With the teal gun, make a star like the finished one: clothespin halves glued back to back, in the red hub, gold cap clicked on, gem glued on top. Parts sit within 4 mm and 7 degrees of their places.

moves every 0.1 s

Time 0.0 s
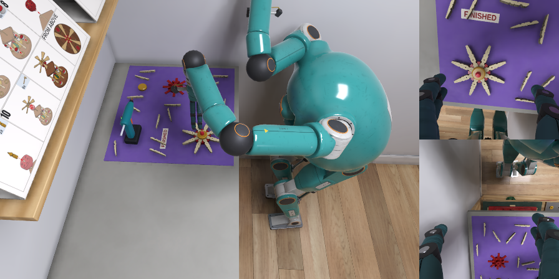C556 R547709515500600500503500400126t500425646i512574647m488574647e543687451 L490735444500600500498500600126t500575645i512426647m488426647e520684377

Rt500501500i500499500m500499500 Lt500499500i500501500m500501500
R500499500t500509500i500491500m500491500 L500499500t500491500i500509500m500509500
R500497500t500512500i500488500m500488500 L500497500t500488500i500512500m500512500
R500497500t500511500i500489500m500489500 L500496500t500489500i500511500m500511500
R500498500t500508499i500490499m500490499 L500498500t500492500i500511500m500511500
Rt500507500i500489500m500489500 Lt500493500i500511500m500511500
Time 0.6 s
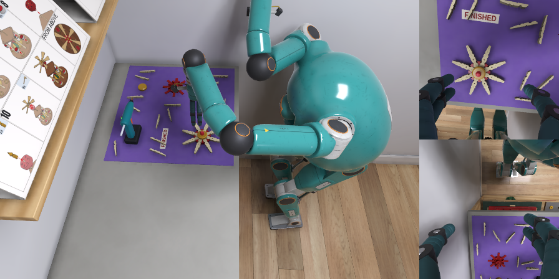C556 R547708515500600500503500400104t500438646i512560647m488560647e543686451 L490733444500600500498500600105t500562646i512440647m488440647e520683377

Rt500506500i500489500m500489500 Lt500494500i500511500m500511500
Rt500506500i500488500m500488500 Lt500494500i500511500m500511500
Rt500507500i500489500m500489500 Lt500494500i500511500m500511500
Rt500508500i500489500m500489500 Lt500493500i500511500m500511500 B500502498
Rt500508500i500488500m500488500 Lt500492500i500511500m500511500 B500506496
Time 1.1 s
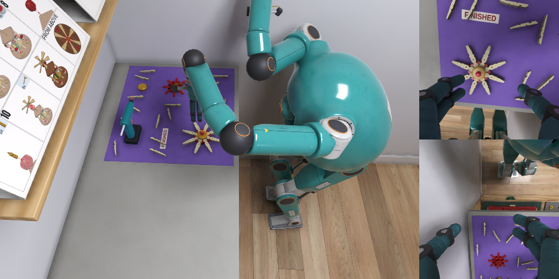C556 R547708515500600500503500400080t500447646i512544647m488544647e543686451 L490733444500600500498500600081t500554646i512455647m488455647e520683377

Rt500509500i500488500m500488500 Lt500491500i500512500m500512500 B500510493
Rt500509500i500488500m500488500 Lt500491500i500512500m500512500 B500514490
Rt500509500i500488500m500488500 Lt500491500i500512500m500512500 B500518487
Rt500510500i500488500m500488500 Lt500491500i500513500m500513500 B500521484
Rt500512500i500494500m500494500 Lt500489500i500506500m500506500 B500525482
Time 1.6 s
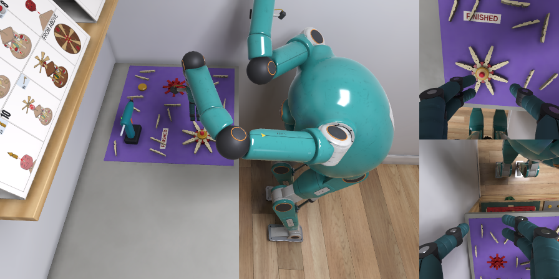C556 R550708510500600500498500400047t500461646i512526647m488526647e543686446 L489734441500600500502500600049t500539646i512473647m488473647e517683373

Rt500512500i500494500m500494500 Lt500488500i500506500m500506500 B500528480
Rt500513500 Lt500487500 B501531478
Rt500504499i500496499m500496499 Lt500497499i500502499m500502499 B501533475
Rt500513496i500489497m500489497 Lt500491497i500508498m500508498 B501535474
Rt500503499i500498499m500498499 Lt500495500i500501500m500501500 B500536474
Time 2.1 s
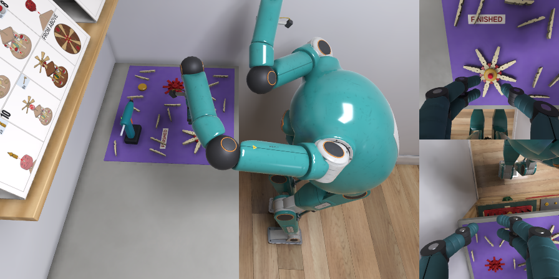C556 R554708499499600500490500401024t500476645i512518646m488518646e543686435 L488734435500600500511500599029t500526645i512480646m488480646e510683365

Rt500512497i500493498m500493498 Lt500491498i500505499m500505499 B500537473
Rt500498502i500505502m500505502 Lt500482494i500512496m500512496 B501538472
Ri500505501m500505501 Lt500500501i500498501m500498501 B501538471
B501538472
Li500492502m500492502 B501538472
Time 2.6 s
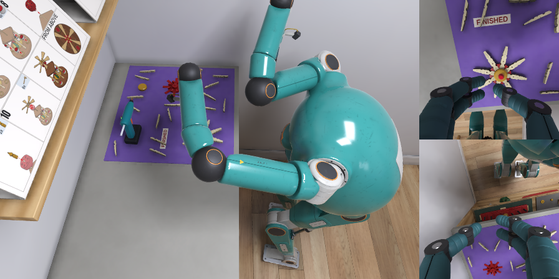C556 R559708484499600500479500402022t500479645i512519646m488519646e541686422 L487734428500600500521500598016t500517644i512484646m488484646e501683356

Lt500504501 B501537473
B500535474
Li500499500m500499500 B500533476
B500531478
B501528480
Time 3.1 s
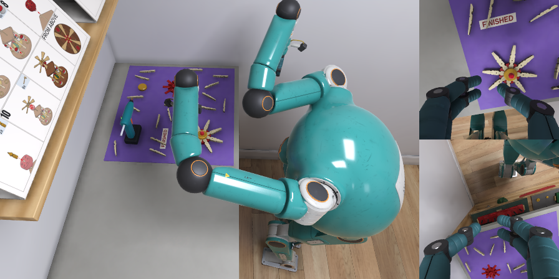C556 R562708471499600500470500405024t500479646i512520646m488520646e538686411 L485733422500600500531500595023t500521645i512480646m488480646e492683348

B501525481
B500521484
B500518487
B500514490
B500510492
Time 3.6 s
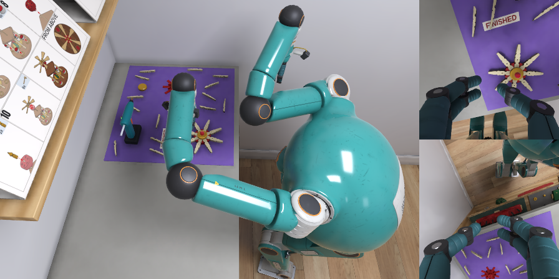C556 R563708463499600500465500406024t500479646i512520646m488520646e535686404 L483733418500600500536500593023t500521645i512480646m488480646e486683345

B500506495
hold
hold
hold
hold
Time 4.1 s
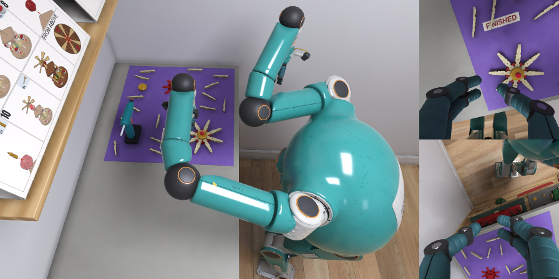C556 R563708462499600500464500407024t500479646i512520646m488520646e535686403 L483733418500600500537500593023t500521645i512480646m488480646e485683344

R502498501501500499500
R505494502501501498500e498499504
R509490504502501497500e497497509
R512487505503502496500e496497511
R516484505504502494500e495498513
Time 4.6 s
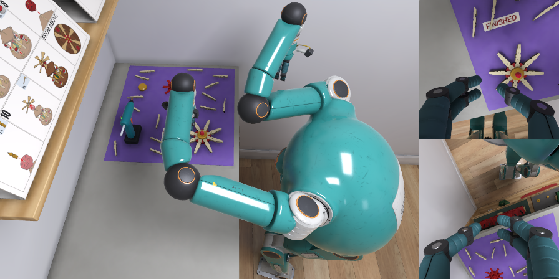C556 R566705463503600502463503407024t500479646i512520646m488520646e534685406 L483733418500600500537500593023t500521645i512480646m488480646e485683344

R520480504504503492500e494498515
R523476503505504491500e494497517
R527473501505506490500e493497521
R530470497505507488500e493497525
R531466491504509486500e494496527
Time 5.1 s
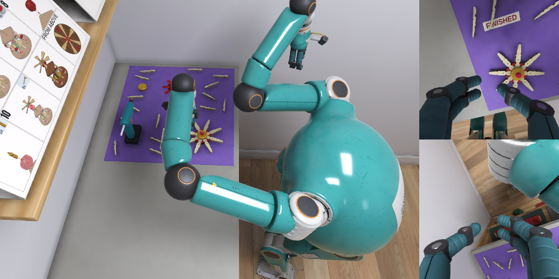C556 R578693465519598511457518411024t500479646i512520646m488520646e530683417 L483734418500600500537500593023t500521645i512480646m488480646e485683344

R531464484503511485500e494497529
R530464476502514484500e494499532
R527464469501516484500e495499535
R522465461501519485500e496500537
R515467455500523486500e499498541
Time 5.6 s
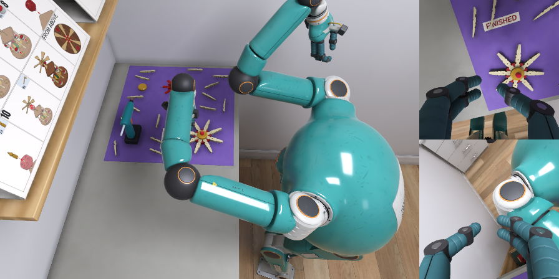C556 R596671451550587506443538427024t500479646i512520646m488520646e528682434 L483734418500600500537500593023t500521645i512480646m488480646e485683344

R507473452500527488500e502497546
R500479452501530491500e506494549
R493487457502531494500e510493550
R487493463503531496500e514494553
R481497469504530497500e518493551
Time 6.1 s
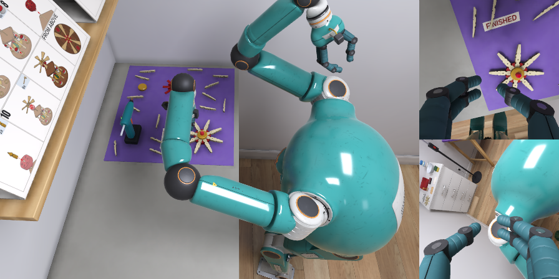C556 R596661426558579480420550466024t500479646i512520646m488520646e531679459 L483733418500600500537500593023t500521645i512480646m488480646e485683344

R477500475504530497500e521494549
R473502480503529497500e523496546
R469504485503528497500e526497544
R466506491502527497500e528498541
R464507496502526498500e529498537
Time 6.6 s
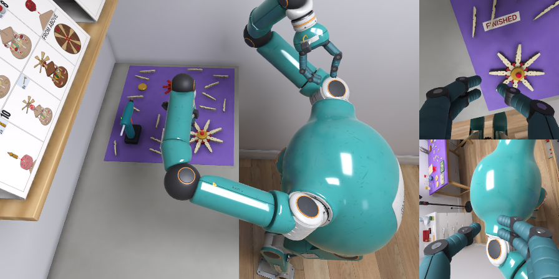C556 R582662415548578460418556509024t500479646i512520646m488520646e543676483 L483734418500600500537500593023t500521645i512480646m488480646e485684344

R463507501502525498500e529498533
R465507505502523498500e529500530
R467508509501522498500e528499525
R469509512501520498500e527501523
R472508513501517498500e525500519
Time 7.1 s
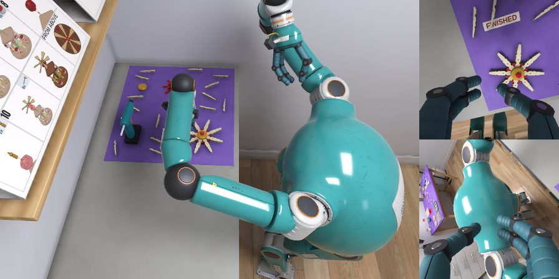C556 R561667417529578444434559547024t500479646i512520646m488520646e558676498 L483733418500600500537500593023t500521645i512480646m488480646e485683344

R476508514501515498500e522500515
R480507513500513499500e519502513
R484506512500511499500e516501510
R488504510501508499500e512501507
R492503507501506500500e508500504
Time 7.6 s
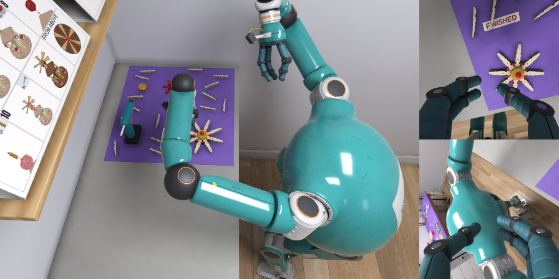C556 R551670423518577439449560561024t500479646i512520646m488520646e568677505 L483734418500600500537500593023t500521645i512480646m488480646e485683344

R496502503500503500500e505500503
R499501501
hold
hold
hold
hold
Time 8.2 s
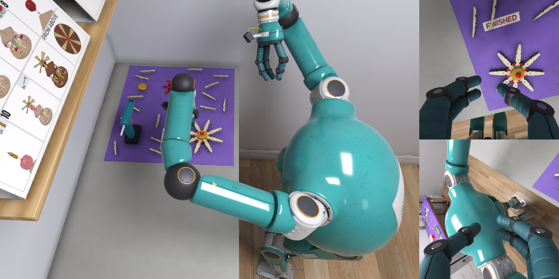C556 R550671424517577439450560563024t500479646i512520646m488520646e569677506 L483734418500600500537500593023t500521645i512480646m488480646e485683344

R495503501501503500500
R483512505504507498500
R469524511507513497500
R456536518511519496500
R448548526514524494500
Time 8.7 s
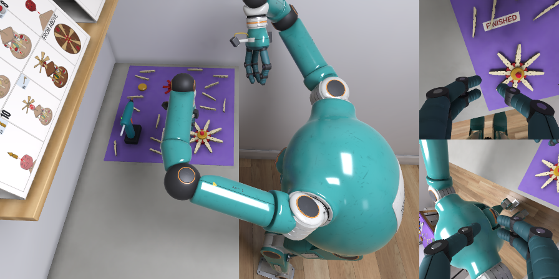C556 R537680429509583445465555576024t500479646i512520646m488520646e568679506 L483733418500600500537500593023t500521645i512480646m488480646e485683344

R445557535517527494500
R448564543520529494500
R454566550522529494500
R463565554522527495500
R473558552521523496500
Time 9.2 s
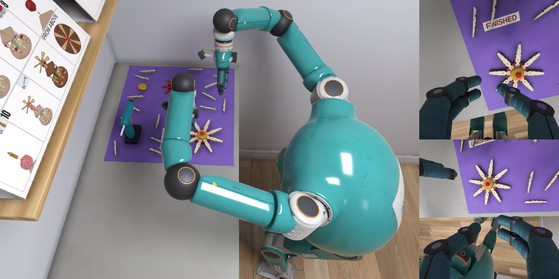C556 R511714452499597476514524596024t500479646i512520646m488520646e566687508 L483734418500600500537500593023t500521645i512480646m488480646e485683344

R482549546519519496500
R489537537515514497500
R494523525510509499500
R498511513506505500500
hold
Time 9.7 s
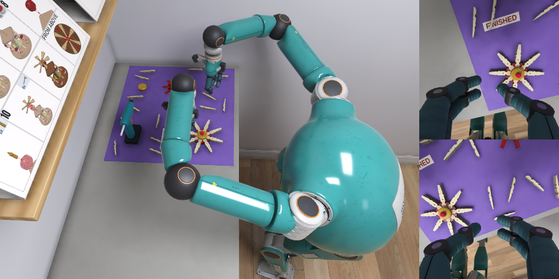C556 R505731470500600500537500593024t500479646i512520646m488520646e566691509 L483733418500600500537500593023t500521645i512480646m488480646e485683344

hold
hold
hold
R498502508500510500500t500503500i500497500m500497500
R496505517500522500500t500508498i500495499m500495499
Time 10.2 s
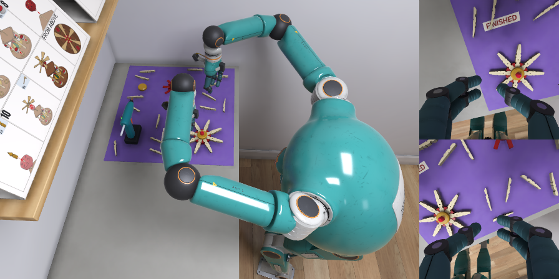C556 R504732472500600500547500588022t500480646i512519646m488519646e566691510 L483733418500600500537500593023t500521645i512480646m488480646e485683344

R493508527500535500500t500503500i500498500m500498500
R491509533500544501500t500509497i500494498m500494498e509499504
R491511536501549501500t500498501i500500501m500500501
R492510535501551501500
R492511534501551501500
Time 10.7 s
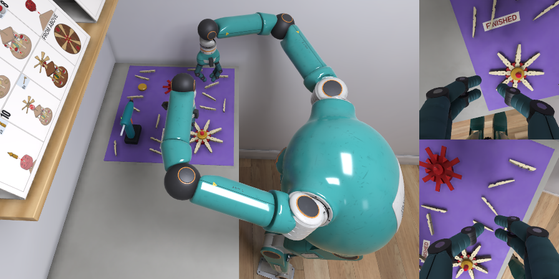C556 R500737488500600501595499533015t500484645i512516646m488516646e569692511 L483733418500600500537500593023t500521645i512480646m488480646e485683344

R491511533501551502500
R492511532501551502500
R493510531501551502500
R493510529501551502500e498501499
R492511529501550502500e496500498
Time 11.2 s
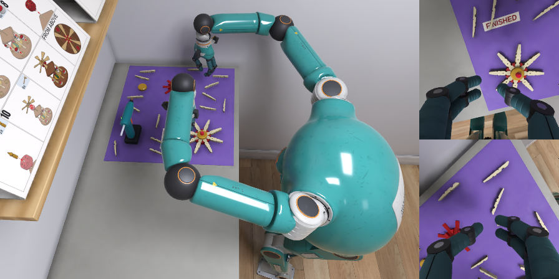C556 R495743506500600503575502434018t500482646i512517647m488517647e569694512 L483734418500600500537500593023t500521645i512480646m488480646e485683344

R490515537501547502500
R488519547501543502500
R489522548501541502500
R490521541501539502500
R493516529501530502500
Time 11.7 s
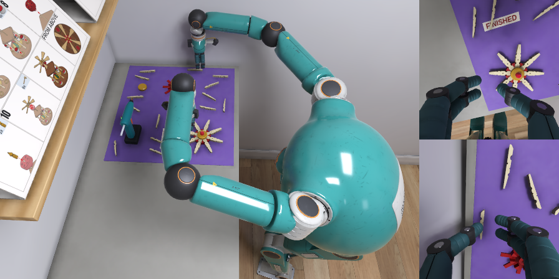C556 R489754528501600504507504400018t500482646i512517647m488517647e562699509 L483734418500600500537500593023t500521645i512480646m488480646e485683344

R496511517501520502500
R498505508501510501500
hold
hold
hold
